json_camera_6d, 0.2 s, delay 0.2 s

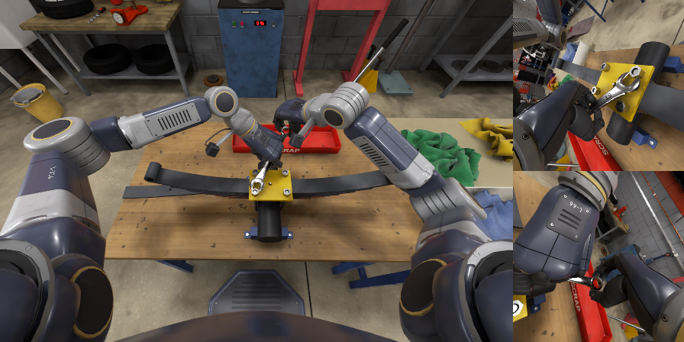R 93 -125 597, 7 31 95, -71 -65 26, 21, tips 15 28 124, 24 64 125, 6 63 125, -10 43 56, -22 41 51. L 38 -25 593, 15 35 93, -86 -42 29, 0, tips 18 -42 105, 19 -53 107, 6 -45 63, -10 -43 56, -22 -42 51. Base. Head 0 56. Camera 643, 0 -56 -83
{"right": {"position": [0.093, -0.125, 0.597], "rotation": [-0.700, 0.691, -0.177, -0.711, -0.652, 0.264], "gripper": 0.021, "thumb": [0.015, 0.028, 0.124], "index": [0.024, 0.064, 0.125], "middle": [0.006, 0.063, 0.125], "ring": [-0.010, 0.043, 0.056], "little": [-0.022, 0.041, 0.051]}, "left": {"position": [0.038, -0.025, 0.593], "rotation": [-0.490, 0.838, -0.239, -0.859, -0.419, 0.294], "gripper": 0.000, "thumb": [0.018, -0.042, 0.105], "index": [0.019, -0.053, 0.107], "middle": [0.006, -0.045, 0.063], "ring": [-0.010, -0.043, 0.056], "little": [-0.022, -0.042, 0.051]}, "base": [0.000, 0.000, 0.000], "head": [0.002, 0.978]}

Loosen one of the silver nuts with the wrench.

{"right": {"position": [0.075, -0.131, 0.600], "rotation": [-0.654, 0.728, -0.204, -0.755, -0.612, 0.238], "gripper": 0.006, "thumb": [0.015, 0.036, 0.122], "index": [0.023, 0.058, 0.123], "middle": [0.006, 0.061, 0.124], "ring": [-0.010, 0.043, 0.055], "little": [-0.021, 0.041, 0.051]}, "left": {"position": [0.027, -0.028, 0.593], "rotation": [-0.434, 0.863, -0.258, -0.891, -0.370, 0.262], "gripper": 0.000, "thumb": [0.019, -0.047, 0.103], "index": [0.019, -0.050, 0.105], "middle": [0.006, -0.045, 0.063], "ring": [-0.011, -0.043, 0.056], "little": [-0.021, -0.041, 0.051]}, "base": [0.000, 0.000, 0.000], "head": [0.001, 0.978]}
